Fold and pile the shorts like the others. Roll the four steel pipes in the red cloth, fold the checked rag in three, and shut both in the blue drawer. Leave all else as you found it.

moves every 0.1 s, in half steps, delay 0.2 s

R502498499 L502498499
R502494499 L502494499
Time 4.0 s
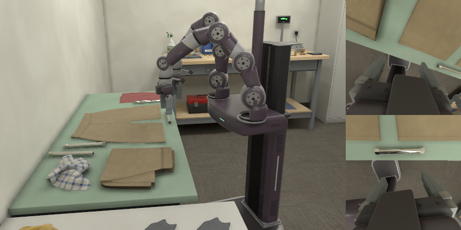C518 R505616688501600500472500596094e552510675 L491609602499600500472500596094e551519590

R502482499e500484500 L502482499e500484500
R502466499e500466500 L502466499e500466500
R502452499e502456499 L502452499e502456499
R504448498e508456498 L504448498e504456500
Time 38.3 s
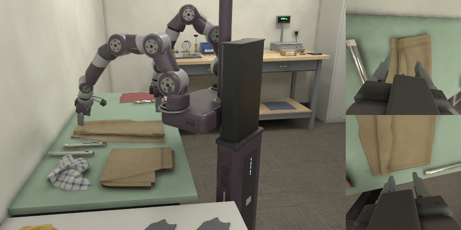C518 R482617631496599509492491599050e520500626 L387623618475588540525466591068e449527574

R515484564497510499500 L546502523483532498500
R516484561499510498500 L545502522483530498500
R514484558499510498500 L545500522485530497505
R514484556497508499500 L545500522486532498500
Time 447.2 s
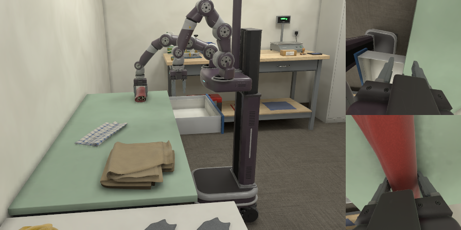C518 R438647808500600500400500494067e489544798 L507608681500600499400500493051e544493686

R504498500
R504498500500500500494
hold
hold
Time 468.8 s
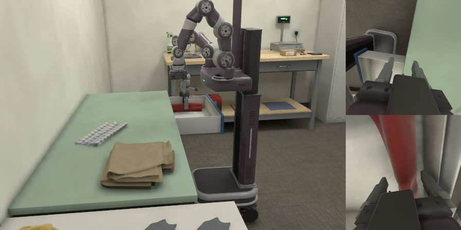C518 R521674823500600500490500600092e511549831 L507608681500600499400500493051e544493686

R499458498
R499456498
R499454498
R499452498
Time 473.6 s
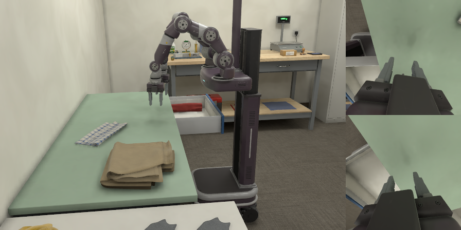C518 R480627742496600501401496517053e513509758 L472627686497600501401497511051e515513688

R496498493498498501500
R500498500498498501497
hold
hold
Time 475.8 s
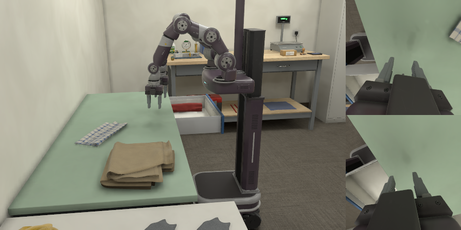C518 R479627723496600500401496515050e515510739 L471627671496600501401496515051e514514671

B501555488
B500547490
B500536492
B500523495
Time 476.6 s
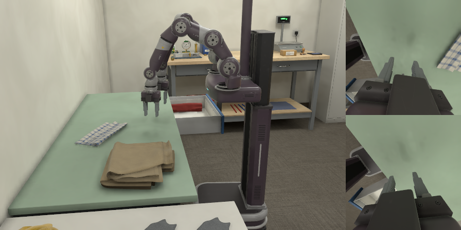C518 R480627692496600501402496520050e516510707 L469627640496600501402496521051e512514638

B525529491
B532536489
B537542486
B541546484
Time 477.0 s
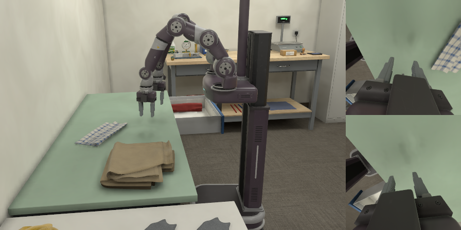C518 R474627687496600500403496522050e510510700 L462627635496600501403496523051e504514632

B543548484
B545550484
B544549484
B543548484
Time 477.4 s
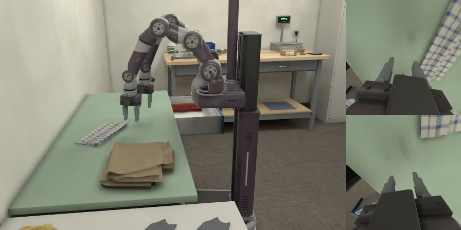C518 R456627673496600500404496526050e493510684 L442627622496600501404496527051e484514616

B539544485
B535539487
B530533489
B523526491
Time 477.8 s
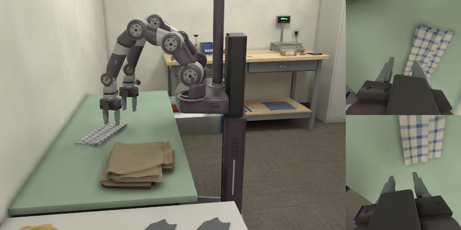C518 R437627658496600501405496531050e475510668 L420628608497600501405496531051e463514601

B516519494
B509510497
hold
hold
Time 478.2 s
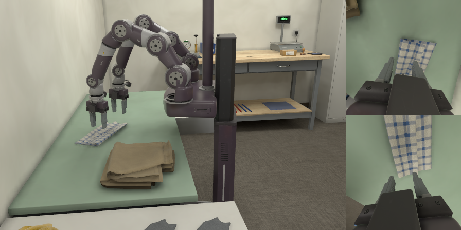C518 R425627650497600501406496533050e464510660 L407627601497600502406496534051e450514593

hold
hold
hold
hold
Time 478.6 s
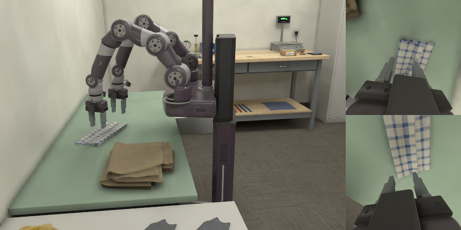C518 R425627651496600501406496534050e463510659 L407627601496600501406496534051e449514592

hold
hold
R503502501 L503500501
R501506502 L501504502
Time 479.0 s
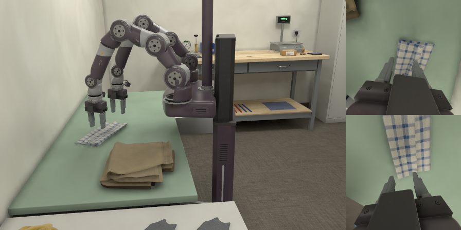C518 R425627650496600501406496534050e463510659 L407627600497600501406496534051e449514592

R501510502 L501510502
R501514502 L503514501
R502518499 L503516501
R503520501 L501518502
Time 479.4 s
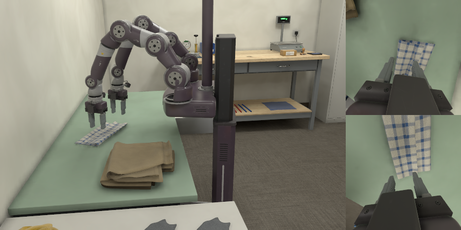C518 R425628650496600501406496534050e462511659 L407629601497600501406496534051e448515592

R501522502 L501520502
R501522502 L504520503
R501520502500502500500 L504518503
R503516501 L501516502
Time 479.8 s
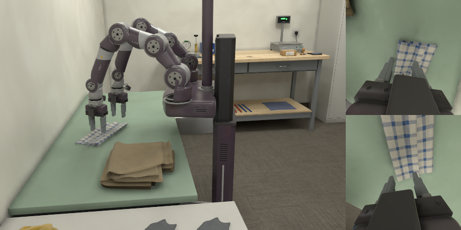C518 R425633650497600501406496534050e460515659 L407633601497600501406496534051e446518593

R503510501 L503510501
R502506499 L503506501
hold
R501500502
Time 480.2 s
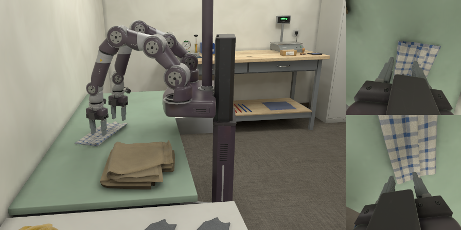C518 R425637651497600501406497534050e458517658 L407637601497600501406497534051e445521593

hold
hold
R504502498 L501500502
R504506498 L503506501
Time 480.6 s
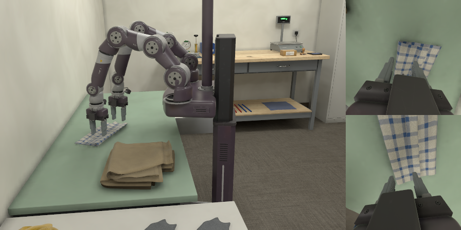C518 R425637651497600501406497534050e457518658 L407637601497600501406496534051e444521593

R504512498 L503512501
R506516499 L504514498
R506520499 L504518500
R505522497501500502500 L504518500501500502500
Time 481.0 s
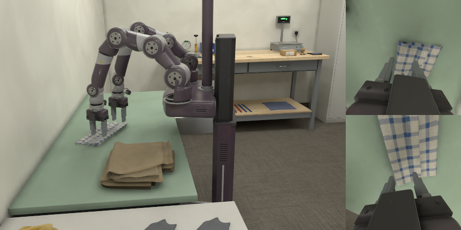C518 R425639650497600501406496534050e457519658 L407639601497600501406496534051e444522594

R504520498 L503516501
R504516498 L504514500
R502512499 L504512500
R503510501 L502510499
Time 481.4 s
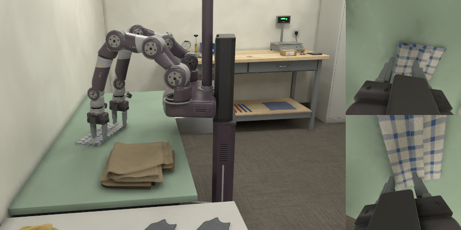C518 R426644650496600502406496534050e455522656 L407643601496600502406496534051e442525594

R503510501 L500510500
R503510501 L501508502
R503508501 L503508501
R503506501 L503506501
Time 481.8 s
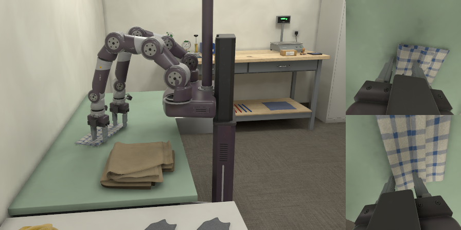C518 R426646650496600501406496534050e454525656 L407646601496600502406496534051e441527594

R500504500 L503504501
hold
hold
R498502501500500500495 L498502501500500500494
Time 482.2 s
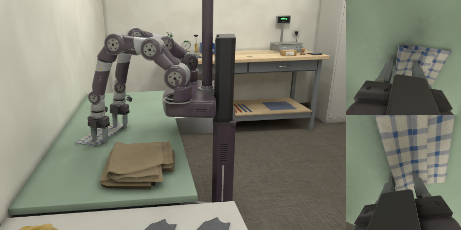C518 R426648650496600502406496534050e453526656 L407647601496600502406495534050e441528594

R496502502500500500490 L496502502500500500488
R495502503 L496502502
R495502503500500500493 L496502502499500498494
R495502503 L495502503
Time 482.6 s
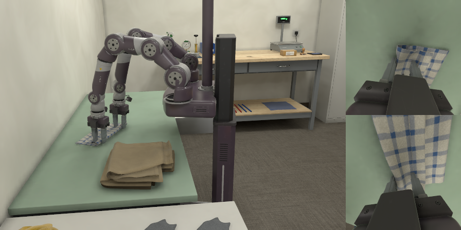C518 R425648650496600502406495534040e453526656 L407647601495600502406495534039e441528594

R497502504499500498495 L495502503500500500494
R497502504 L495502503
R497502504500500500494 L496502502500500500494
R496502505 L496502502
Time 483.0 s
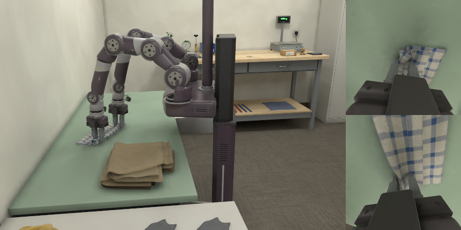C518 R424648650496600502406495534028e453527656 L405647602495600502406495534027e440529594

R497504504499500498495 L497502504499500498494
R495504503 L495504503
R497502504500500500494 L495504503500500500494
R495504503 L495504503
